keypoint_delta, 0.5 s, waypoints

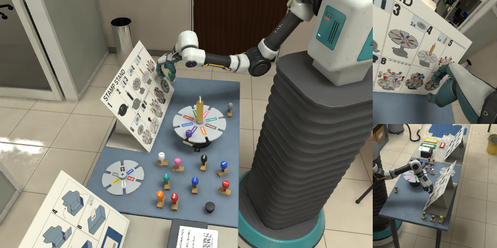R -97 735 1028, -1 100 0, -83 0 56, 35, tips 15 22 124, 23 71 125, 7 72 125, -10 40 66, -22 39 59. Base. Camera 888, -1 71 71, 100 1 0

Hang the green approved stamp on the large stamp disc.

R503487582494499493506499507t500500500m500500500r500500500l500500500 B500500500
